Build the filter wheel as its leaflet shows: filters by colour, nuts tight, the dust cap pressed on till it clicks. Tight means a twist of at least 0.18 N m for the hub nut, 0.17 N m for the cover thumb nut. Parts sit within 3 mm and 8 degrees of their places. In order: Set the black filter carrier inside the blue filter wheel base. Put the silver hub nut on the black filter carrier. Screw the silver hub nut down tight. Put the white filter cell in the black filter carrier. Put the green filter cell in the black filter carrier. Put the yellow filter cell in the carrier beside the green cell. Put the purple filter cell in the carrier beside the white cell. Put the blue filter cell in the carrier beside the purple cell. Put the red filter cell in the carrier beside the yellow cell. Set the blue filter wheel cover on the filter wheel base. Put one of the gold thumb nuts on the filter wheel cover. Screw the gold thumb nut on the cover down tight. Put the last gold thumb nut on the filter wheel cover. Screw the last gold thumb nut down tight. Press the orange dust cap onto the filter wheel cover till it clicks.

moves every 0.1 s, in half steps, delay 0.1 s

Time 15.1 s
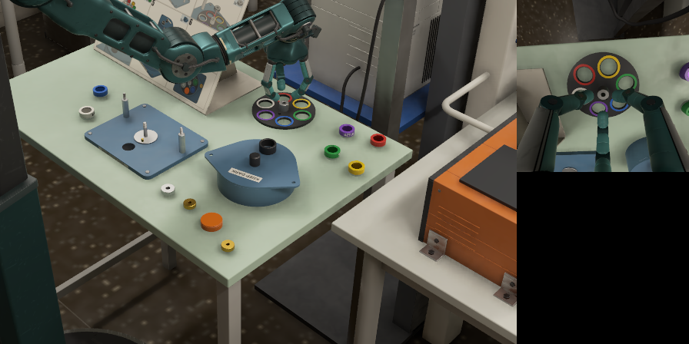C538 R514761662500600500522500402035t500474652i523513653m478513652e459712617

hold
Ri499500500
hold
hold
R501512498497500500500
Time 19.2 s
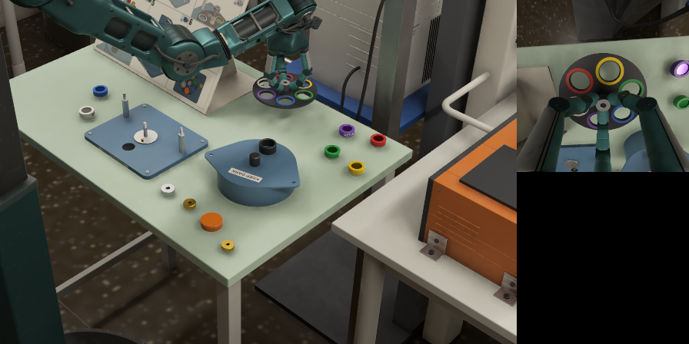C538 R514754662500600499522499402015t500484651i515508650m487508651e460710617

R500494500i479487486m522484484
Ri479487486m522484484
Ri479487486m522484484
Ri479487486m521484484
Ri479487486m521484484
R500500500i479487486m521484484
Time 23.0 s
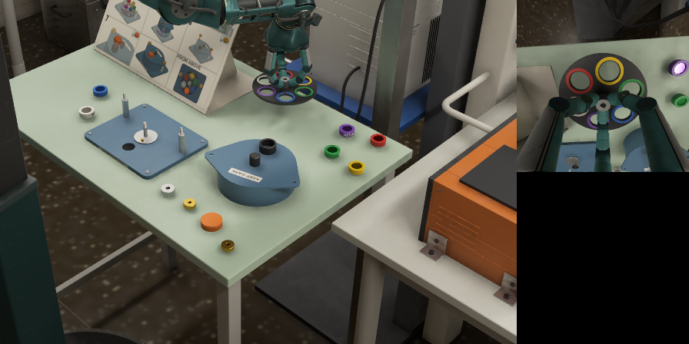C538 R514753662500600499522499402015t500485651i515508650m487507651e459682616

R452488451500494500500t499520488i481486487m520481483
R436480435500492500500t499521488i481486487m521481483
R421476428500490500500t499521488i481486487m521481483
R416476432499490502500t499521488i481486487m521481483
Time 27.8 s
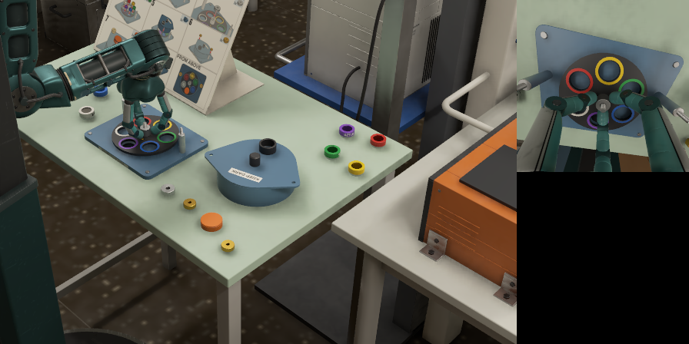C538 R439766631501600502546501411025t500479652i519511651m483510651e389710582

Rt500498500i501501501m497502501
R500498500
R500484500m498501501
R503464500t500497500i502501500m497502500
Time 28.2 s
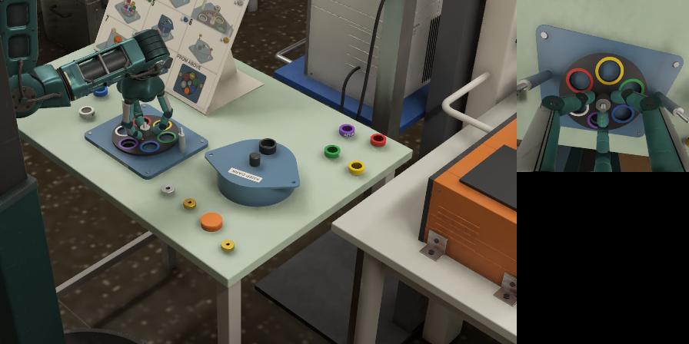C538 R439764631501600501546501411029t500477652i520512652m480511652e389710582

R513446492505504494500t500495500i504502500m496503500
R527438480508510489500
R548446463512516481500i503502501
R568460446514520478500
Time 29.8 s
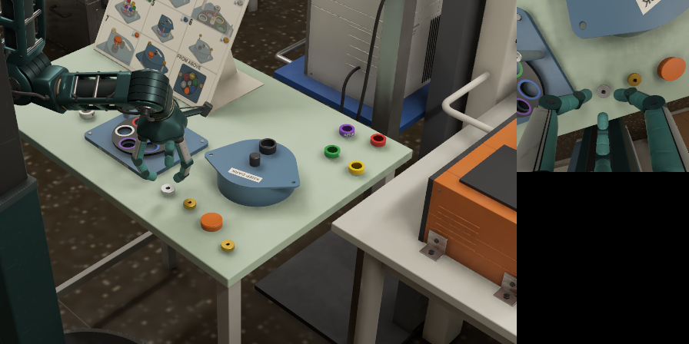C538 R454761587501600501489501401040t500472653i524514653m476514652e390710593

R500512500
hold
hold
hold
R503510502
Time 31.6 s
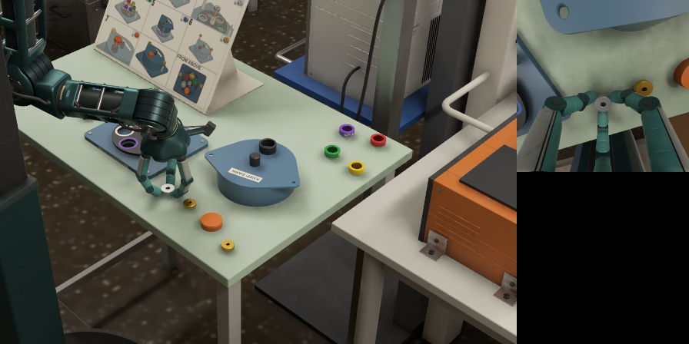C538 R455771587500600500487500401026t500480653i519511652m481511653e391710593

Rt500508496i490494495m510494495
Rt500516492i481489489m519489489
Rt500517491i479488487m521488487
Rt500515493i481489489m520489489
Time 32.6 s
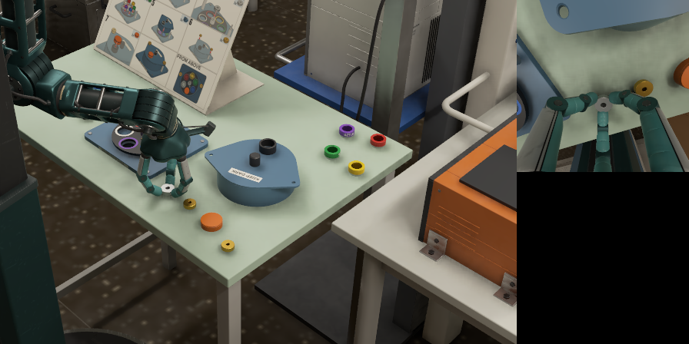C538 R455770587500600500487500401022t500482652i517510652m482510652e390710593

R510450510505492484500
R521448518506488475500
R530454527508484469500
R535462534508484469500
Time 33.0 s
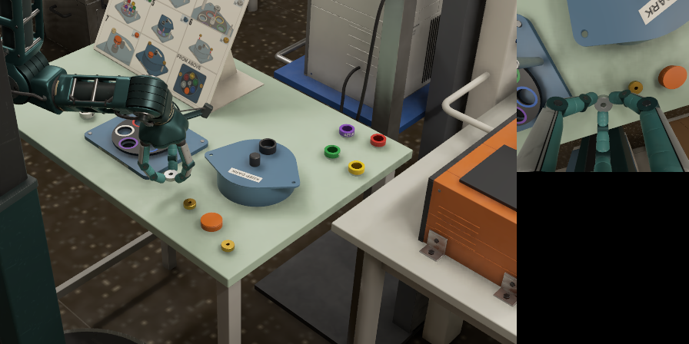C538 R458760590513599504494505400022t500482652i517510652m482510652e388710594

R540470540508482469500
R542474544510482467500
R542478547510482467500
R540480553510482467500
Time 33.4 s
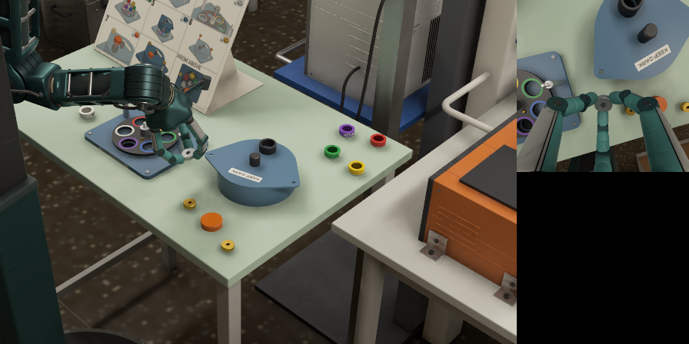C538 R467754599535593513509510401022t500482652i517510652m482510652e386709593

R536484559510480470500
R530486567512478471500
R522488581512476474500
R509492594511474478500
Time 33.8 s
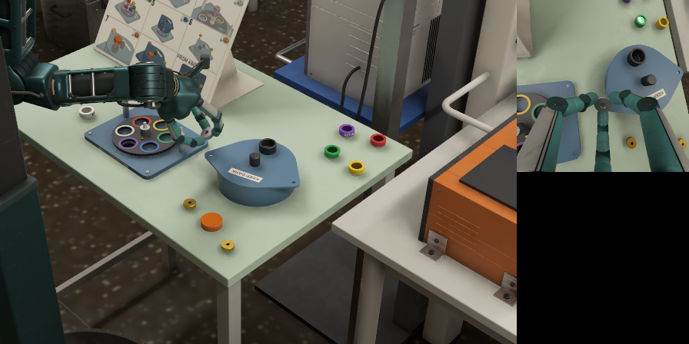C538 R475750612551582526526514404022t500482652i517510652m482510652e385709591

R488494599510472487500
R472494601506472495500
R455494596504472501500
R444494591501474506500
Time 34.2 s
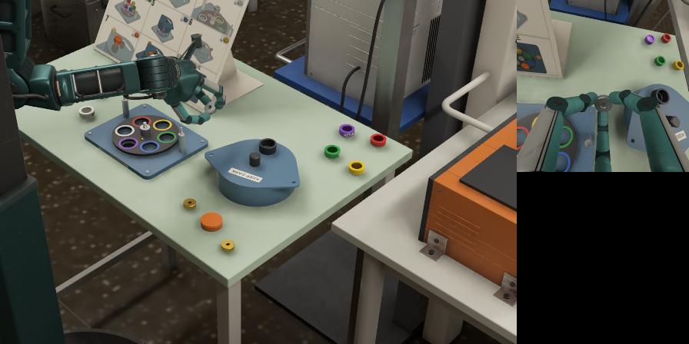C538 R472749633551577539545516412022t500482652i517510652m482510652e385709586

R434494585498476509500
R429494582499478512500
R422494577499478512500
R420494573499478512500
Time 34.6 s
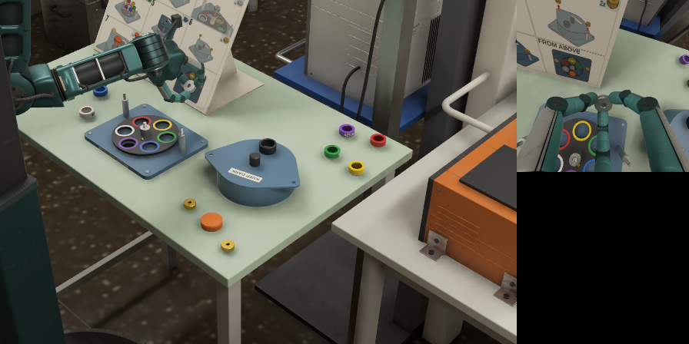C538 R458748651539580546558518420022t500482652i517510652m482510652e387709581

R421496566500480510500
R427498558500482510500
R442498541501486508500
R464498525501490506500
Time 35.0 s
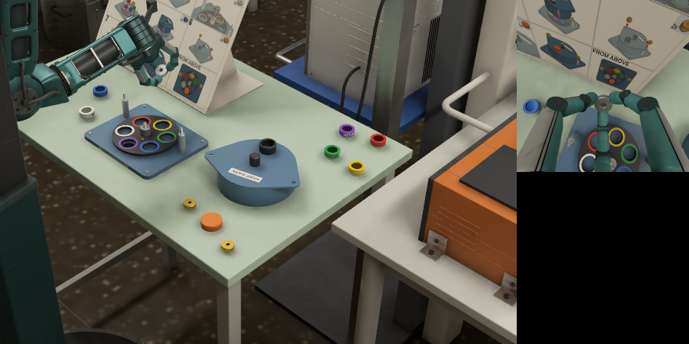C538 R442747664527582550567521429022t500482652i517510652m482510652e390709578

R482500511
hold
hold
R500500500502500501500
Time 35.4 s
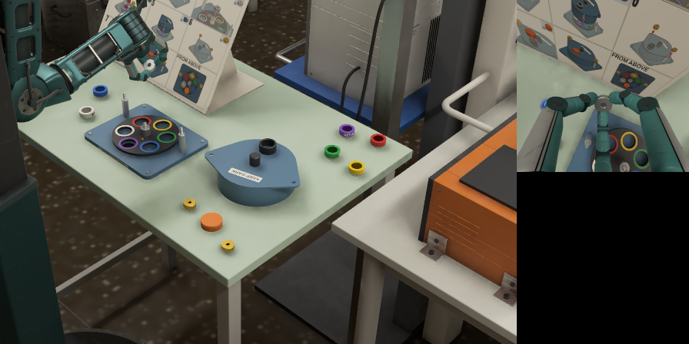C538 R438747667524583551569522431022t500482652i517510652m482510652e391710578

R500500500
hold
B499500499
B493500494
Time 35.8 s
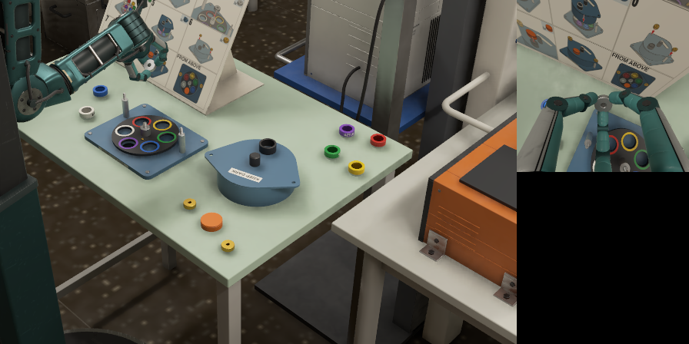C538 R438747667524582551568523431022t500482652i517510652m482510652e390710578

B481500484
B466501473
B454502462
R495494489 B444502455
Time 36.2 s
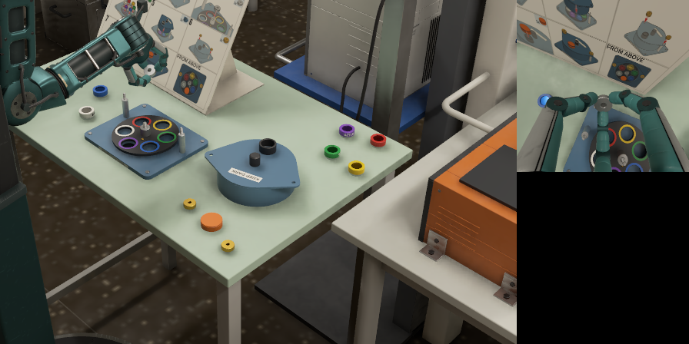C538 R439748657527583549564523427022t500482652i517510652m482510652e383710568

Rt500514493i480490489m520489489 B438503451
Ri480490489m520489489 B436503449
R499500502i480490489m520489489 B437503449
Ri480490489m520489489 B442502454
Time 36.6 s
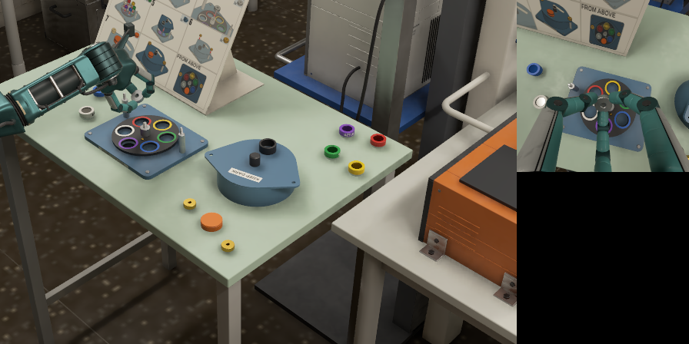C538 R433747628534582546553523419022t500482652i517510652m482510652e366710549

Ri480490489m520489489 B450502460
Ri480490489m520489489 B461501468
Ri480490489m520489489 B474501479
Ri480490489m520489489 B488500491
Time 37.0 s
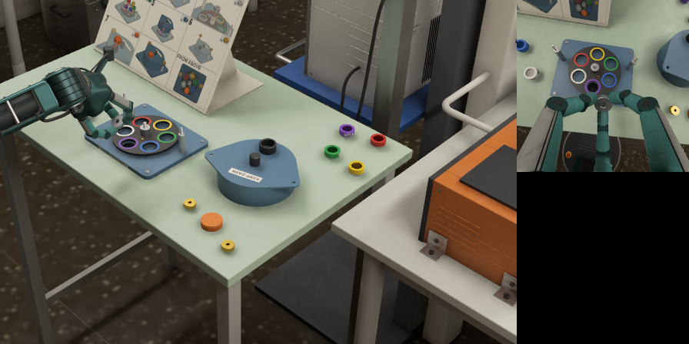C538 R426746607539582542544523413022t500482652i517510652m482510652e354710537

R506504508i480490489m520489489
Ri480490489m520489489
Ri480490489m520489489
Ri480490488m520489489
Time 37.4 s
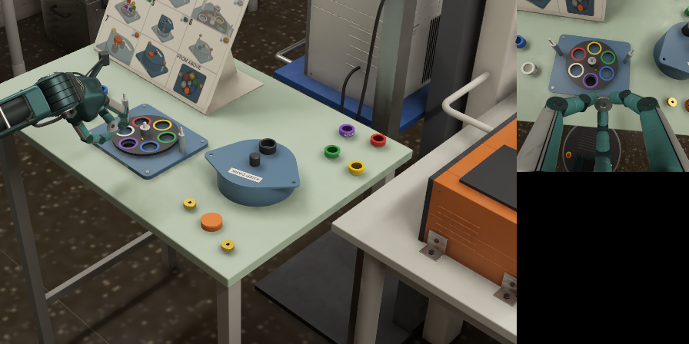C538 R427747607539582541543523413022t500482652i517510652m482510652e353710537

Ri480490488m520489489
Ri480490489m520489489
Rt500515493i480490489
Ri480490488m521489488
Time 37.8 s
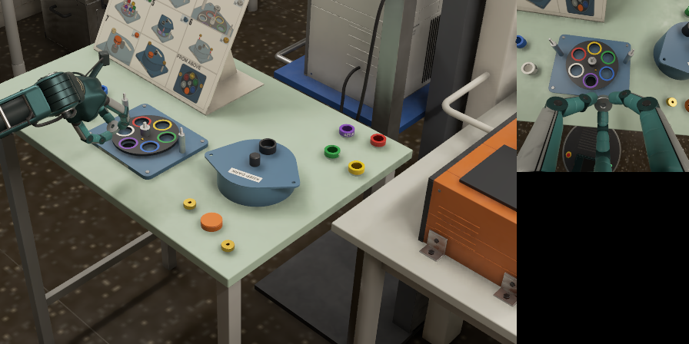C538 R426747606539582541543523413022t500482652i516510651m482510652e353710537

Ri480490488m521489488
Ri480490488m521489488
R499498502498498499500i480490489m521489489
R503500510493494502500i480490489m520489489
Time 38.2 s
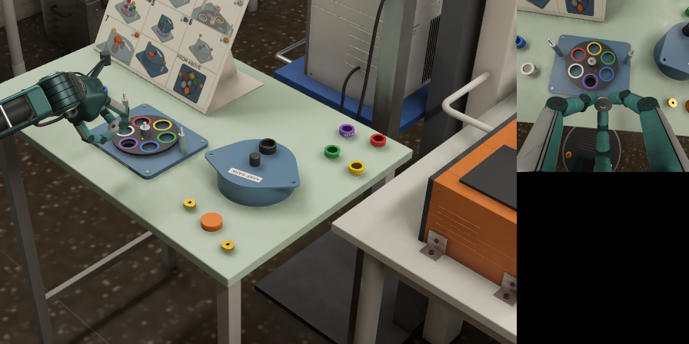C538 R427747606539582541543523413022t500482652i516509651m482510652e354710537

R510502520486488504500i480490489
R518502529480480504500i480490489m520489488
R519500536473476506500i480491489m520489488
R521498539472472507500i480491489
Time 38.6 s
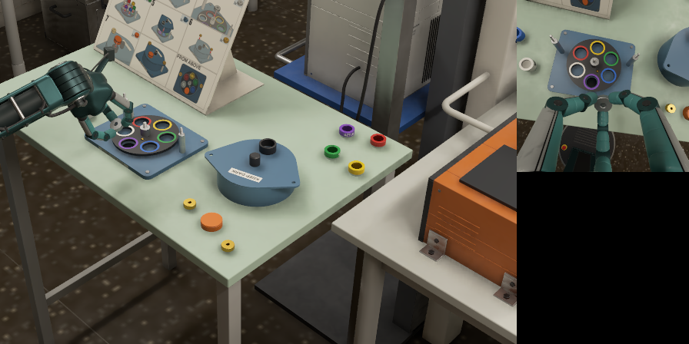C538 R429747611533587535552514416022t500482652i516509651m482510652e365711543

R519498538474472508500i480491489
R519498538474472508500i480490489m520489489
R518500540475470511500i480490489m520489489
R520504541475470511500i480490489m520489489
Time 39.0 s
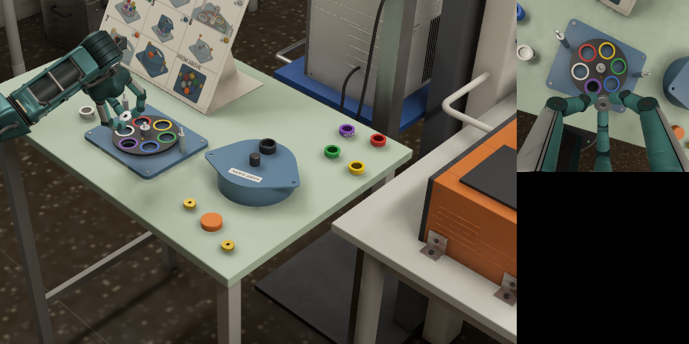C538 R432747618522595523568502427022t500482652i516509651m483510651e382709556

R520506541477470511500i480490489m520489489
R520502541478470514500i480490489m520489489
R519496538480470514500i480490489m520489489
R518494535481470513500i480490489m520489489
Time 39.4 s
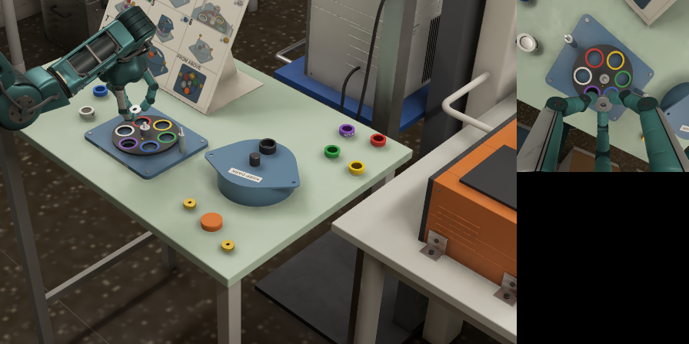C538 R436748627509599510582498443022t500482652i516509651m483510651e397701570

R513504530484474511500i480490489m520489489
R510524520488482511500i480491489m520489489
R505534510494488506500i480491489m520489489
R501530503i480491489m520489489
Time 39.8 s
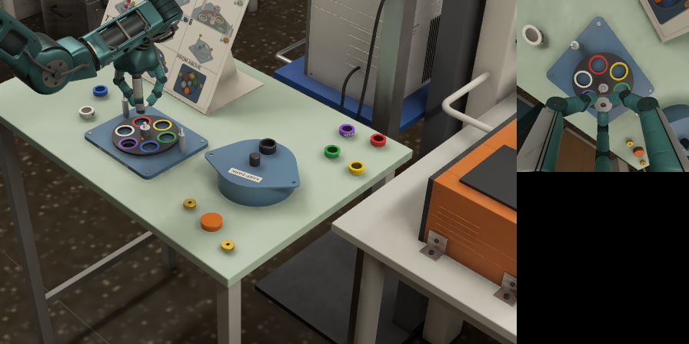C538 R438751632500600500591500458022t500482652i516509651m483510651e406692580

R500518500500498500500i480490489m520489489
Ri480490489m520489489
Ri480490489m520489489
Ri480491489m520489489
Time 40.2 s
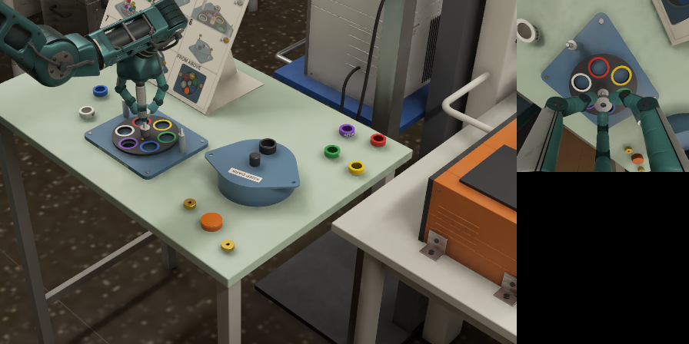C538 R439755632500600500591500460022t500482652i516509651m483510651e406692580

Ri480491489m520489489
Ri480491489
Ri480490489
R499504497i480490489
R499512496i480490489
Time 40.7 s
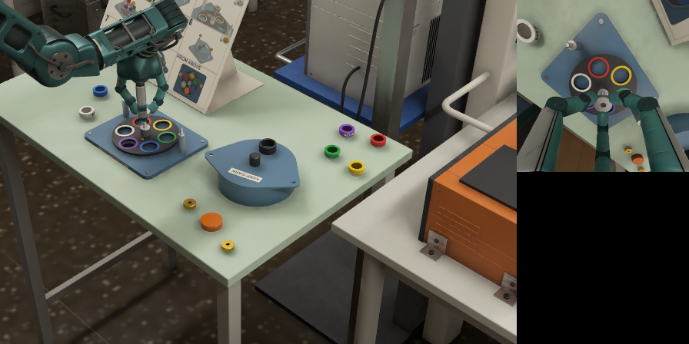C538 R439755632500600500591500460022t500482652i516509651m483510651e406692580

R500520494i481491489
R501522496i481491489
R500520500i481490489
R499514502i480490489
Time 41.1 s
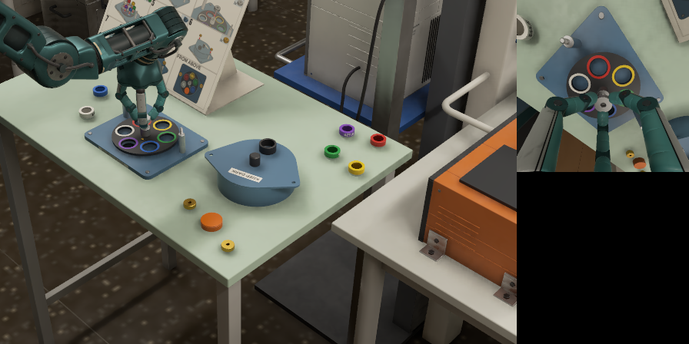C538 R439759631500600500591500459022t500482652i516510651m483510651e406692580

R500510500i480490489
R501506498i480490489
R501504498499518502500i480490489
R501502496499552502500i480490489m519489489
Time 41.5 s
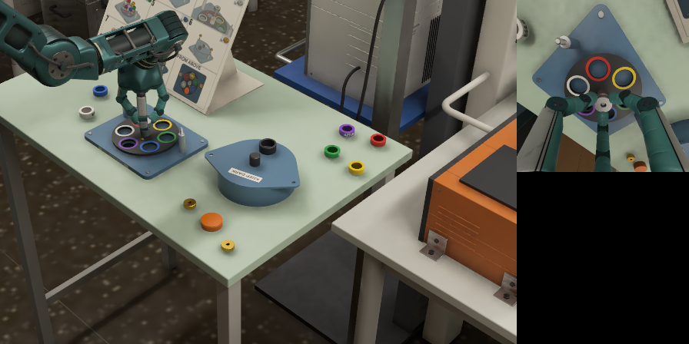C538 R439761631500600500590500456022t500482652i517510651m483510651e406692580

R501502496500580500500i480490489
R501502498498592499500i480490489
R499502497500594500500i481490489
R499502496500594500500i481490489
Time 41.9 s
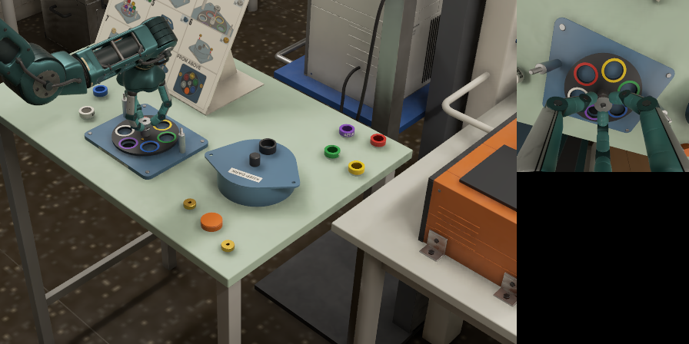C538 R439761631499600500548500412022t500482652i517510651m483510651e398700572

R499502496500594500500i481490489
R499502497498594499500i481490489
R499502497499594497500i481490489
R499502497501594498500i481490489
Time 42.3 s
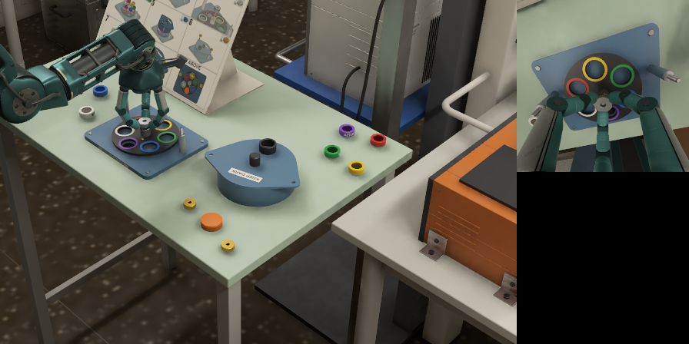C538 R439761631499600499483499401022t500482652i517510651m483510651e390704567

R499502497501578498500t500509496i489494495m511494495
R499502497500542500500t500501500i499499500m501499500
Rt500499500i501500500m499500500
R499502497t500499500i501501500m499501500
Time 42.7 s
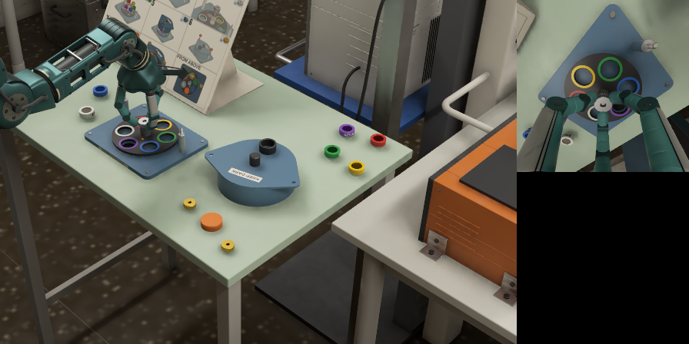C538 R439761631499600500450500413025t500480653i518510652m481511652e387705566

R499502497498480499500t500498499i501501499m499501499
R499500497500438500500t500498499i502501499m498501499
R500500500500404500500t500494499i505503500m496502500
R502498501502390501500t500494500m496502501
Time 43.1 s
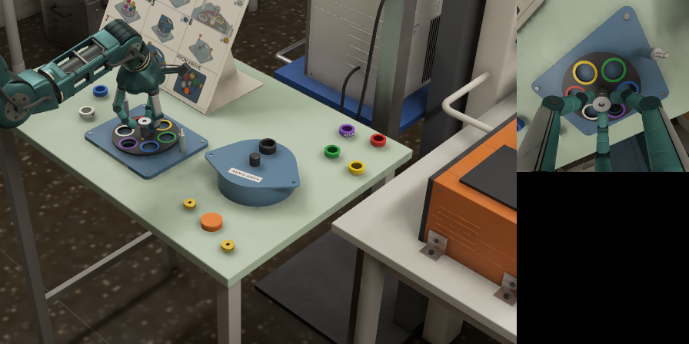C538 R438761631500600499486499401031t500476652i520512651m480512651e390704567

R502498501502386501500
R502498501502384501500t500499501i502501501m498501501
R501500503500382500500t500504501i497498501m503498501
R501500503500384500500t500510500m504498500
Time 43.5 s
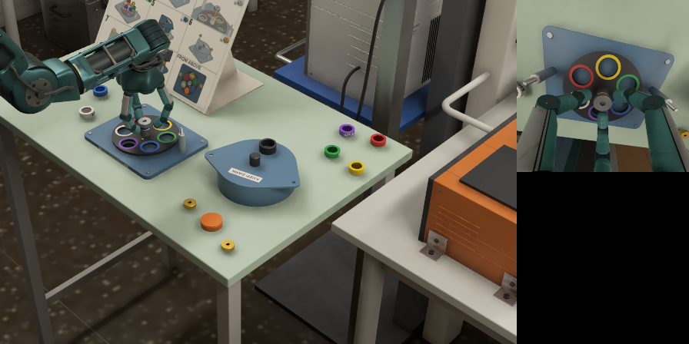C538 R439761631500600500564499423037t500473653i523513652m477513653e400698574

R501498503499402502500t500506500i496498500m505497500
R500498500499444502500t500505500i495497500m505497500
Rt500503498i495497498m505497498
Rt500509496i489494495m510494495
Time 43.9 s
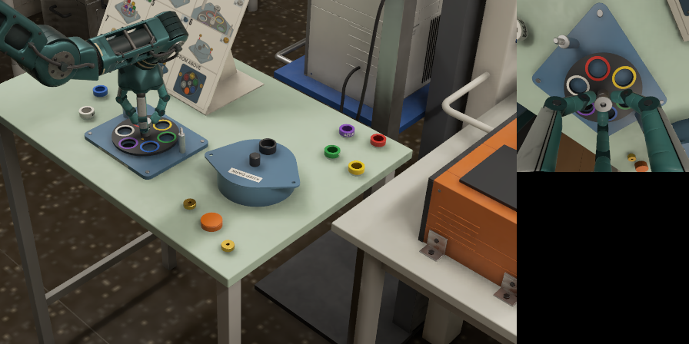C538 R439761631500600500591500459025t500480653i519511653m482510653e407692580

R500498500500518500500t500507497i491495496m508495496
R500498500500562500500i491495496
R501498498500598500500m508495496
R501498498500614500500t500507497i491495496
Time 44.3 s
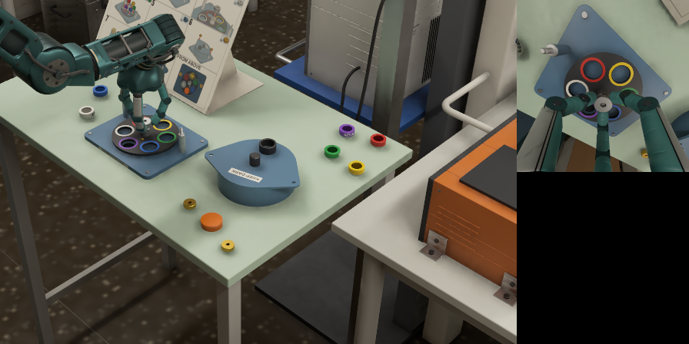C538 R439761631500600499569500428023t500480652i518510652m483510652e402697575

R501498498501616498500t500508497i490494495m509495496
R501498498501616498500t500509496i489493494m510494495
R501498498501616498500
R501498498501614498500
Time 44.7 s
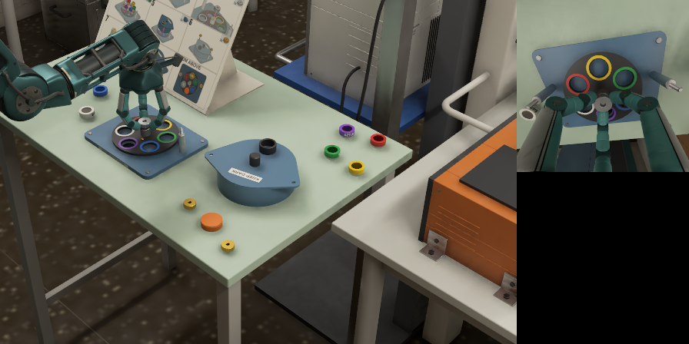C538 R439761631499600499494499400022t500480652i517510652m484509652e391704568

R501498498501598498500t500506498i493496497m506496497
R501498498501558498500t500501499i498499499m502499499
Rt500499500i501500500m499500500
Rt500498500i501501500m499501500
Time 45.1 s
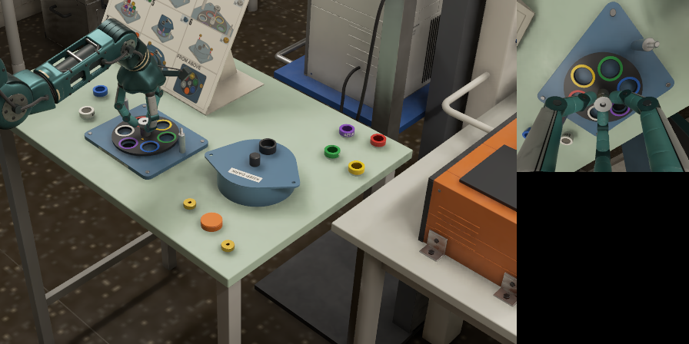C538 R439761631499600501450500413025t500479652i518511652m483510652e387705566

R501500498498486499500t500498500i502501500m499501500
R499500497498446499500t500498500i502501500m498501500
R501500498500410500500t500495500i504503500m495503500
R502500501500390500500t500495500
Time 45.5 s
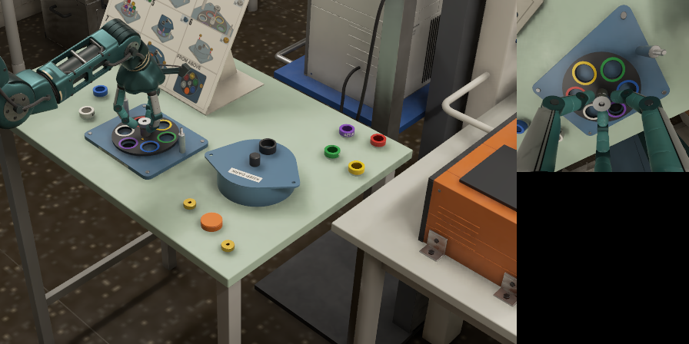C538 R439761631500600499482499402031t500475653i521512652m480511652e389705567

R502500501500384500500i503502500
R501500503502384501500t500499500m498501500
R501500503501384503500t500504500i497498500m503498500
R502500501499384502500t500505500
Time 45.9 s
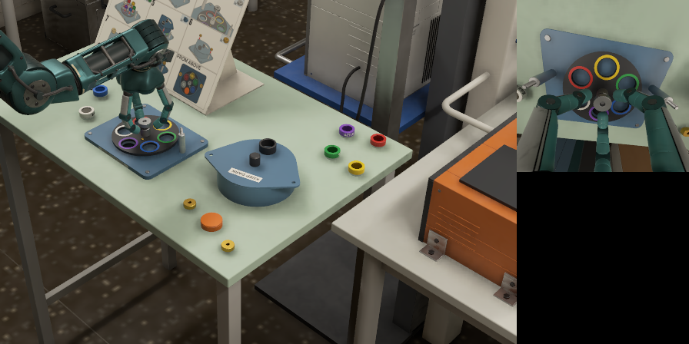C538 R439761631500600500561500421037t500473653i523513652m477513652e400698573

R502498501499396502500t500505500i496498500m504498500
R499498502499436502500t500505500i496498500m504498500
Rt500502500i498499500m502499500
Rt500506498i493496497m507496497
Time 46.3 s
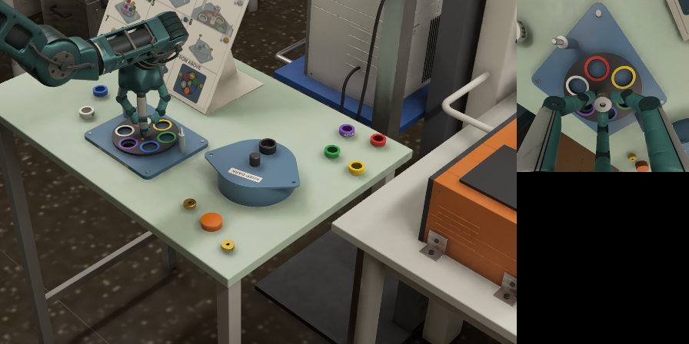C538 R439761631500600500591500459026t500479653i519511652m482511652e407692580

R501498498500512500500t500510495i487492493m513492493
R501500498500552500500t500508496i489494495m510494495
R501500498500592500500t500507497
R501498498501612498500t500508497i489494495m510494495
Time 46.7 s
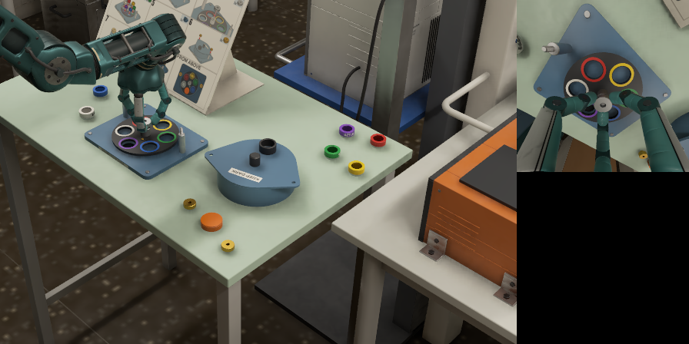C538 R439761631499600499572500431022t500480652i517510652m483510651e403696576

R499498497501616498500t500510496i487492494m512493494
R499498497501616498500t500512495i486492493m514492493
R501500498500616500500i485491492
R501498498501614498500i486491492
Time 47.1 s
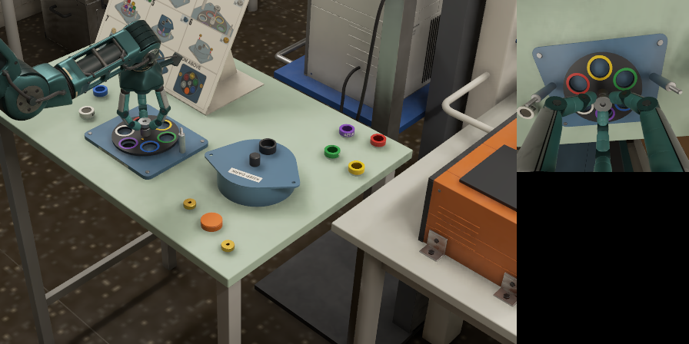C538 R439761631499600499497499400022t500481652i517510652m484509651e391704568

R499498497501604498500t500509496i489494494m510494495
R500498500501566498500t500503499i496498499m504498499
Rt500499500i501500500m499500500
R501498498t500498500i501501500
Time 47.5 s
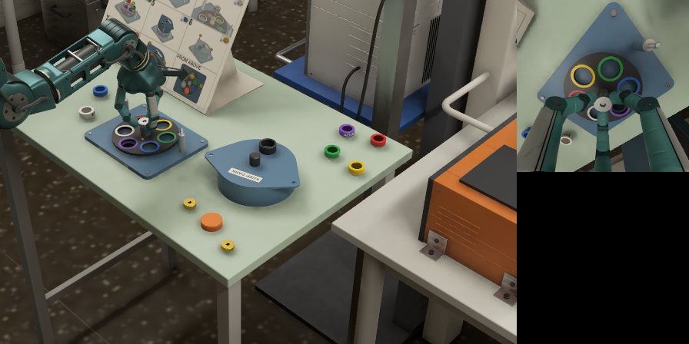C538 R439761631499600500450500413024t500480652i518510652m483510652e387705566

R499500497499492497500i501501499m499501499
R499502497498456499500t500498499i502501499m499501499
R501502498498416499500t500495500i504502500m496502500
R502500501500392500500t500495500i504503501m495503501
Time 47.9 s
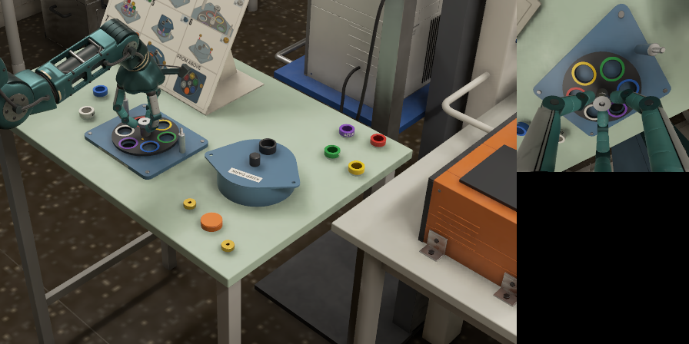C538 R439761631500600499478499402030t500476652i520512651m481511651e389705567

R502500501502386501500t500495501
R502498501501384503500t500498501
R502498501499384502500t500502500i498499500m501499500
R502498501499384502500t500506500i496498500m504498500
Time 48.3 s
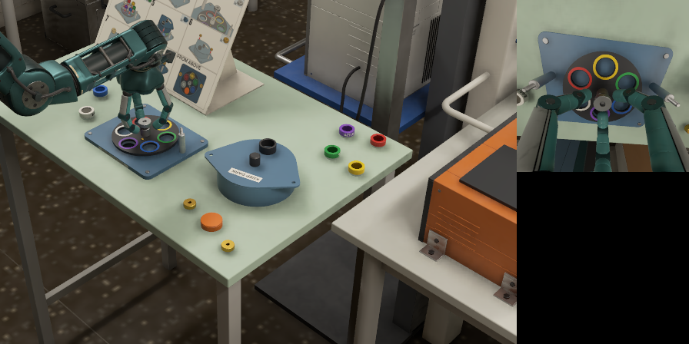C538 R439761631500600500557499418037t500472653i523513652m477513652e399699573

R500500500499388502500
R499498502501426503500t500505500i496498500m504498500
R499498502501470503500i499499500m502499500
R498500499500494500500t500505498i494496498m506497498
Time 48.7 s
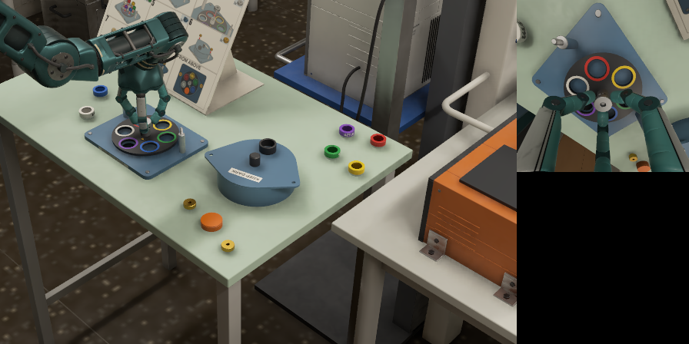C538 R439761631499600500591501459026t500479653i519511653m481511652e407692580

Rt500509496i488493494m512493494
Rm510494495
R500500500500506500500t500507497
R500500500498542499500i490494495
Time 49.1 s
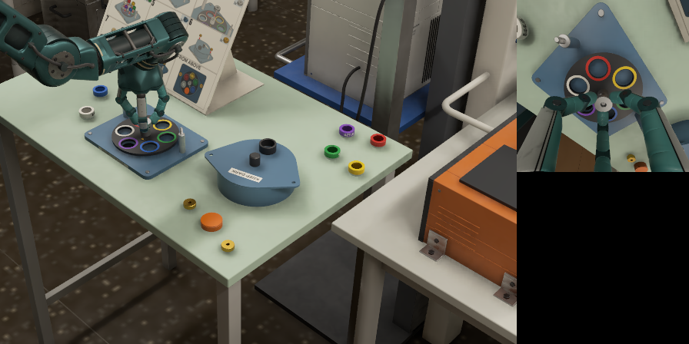C538 R439761631500600500591500459023t500481652i518510652m483510651e407692580

R501500498498586499500
R501498498500610500500
R501498498500616500500t500508497i488493495m510494495
R501500498501616498500t500510496i487492493m512493494
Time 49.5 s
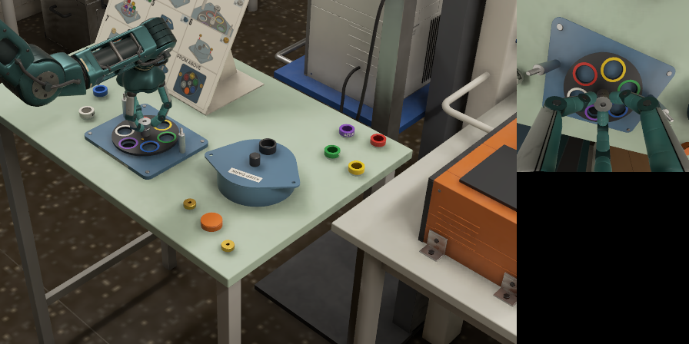C538 R439761631499600499543499410022t500480652i517510652m483510651e398700572

R499500497501616498500t500511495i485491492m513492493
R499500497501616498500i486492492
R499498497501610498500t500509496i488493494m511494495
R501498498501574498500t500504499i495497498m504497498
